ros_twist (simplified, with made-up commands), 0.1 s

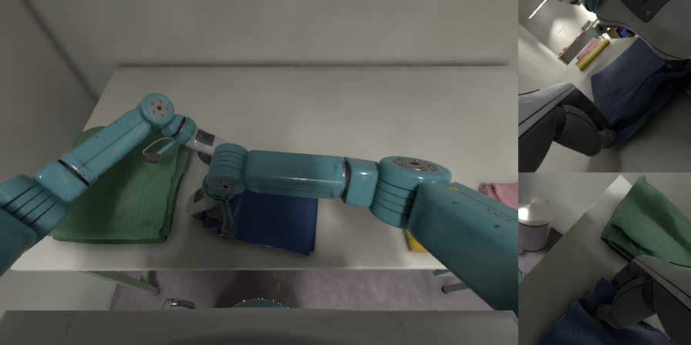R 348 103 817, -5 -25 -97, 16 95 -26, 2, tips 13 41 123, 18 58 125, 3 57 125. L 486 95 835, -1 -14 -99, 10 98 -14, 0, tips 16 -43 122, 16 -58 125, 4 -55 124. Base. Head 0 57. Camera 129 0 1375, 54 0 -84, 0 -100 0

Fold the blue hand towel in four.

right_twist: {linear: {x: -0.002, y: -0.012, z: 0.068}, angular: {x: 0.17, y: -0.04, z: 0.05}}
right_gripper: {position: 0.000}
right_thumb: {thumb_x: 0.000, thumb_y: 0.000, thumb_z: 0.000}
right_index: {index_x: 0.000, index_y: 0.000, index_z: 0.000}
right_middle: {middle_x: 0.000, middle_y: 0.000, middle_z: 0.000}
left_twist: {linear: {x: -0.001, y: -0.013, z: 0.041}, angular: {x: 0.13, y: 0.00, z: -0.09}}
left_gripper: {position: 0.000}
left_thumb: {thumb_x: 0.000, thumb_y: 0.000, thumb_z: 0.000}
left_index: {index_x: 0.000, index_y: 0.000, index_z: 0.000}
left_middle: {middle_x: 0.000, middle_y: 0.000, middle_z: 0.000}
cmd_vel: {linear: {x: 0.000, y: 0.000}, angular: {z: 0.00}}
head: {pan: 0.00, tilt: 0.00}
